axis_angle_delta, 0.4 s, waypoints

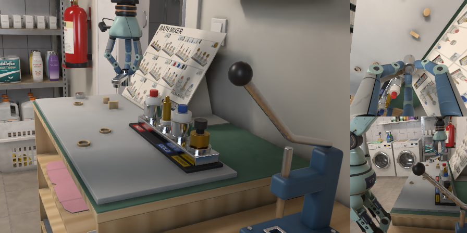R 564 132 147, 0 -1 -100, 100 3 0, 25, tips 0 -19 145, 19 11 146, -18 10 146. Base. Camera 239 -889 325, 42 86 -28, 91 -42 5

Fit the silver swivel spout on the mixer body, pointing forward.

position: 1.6 -11.6 3.1; rotation: -0.04 0.03 -1.00 27.1; gripper: 1.1; thumb: 0.0 2.8 -1.8; index: -3.9 -2.0 -3.1; middle: 3.8 -1.9 -3.0
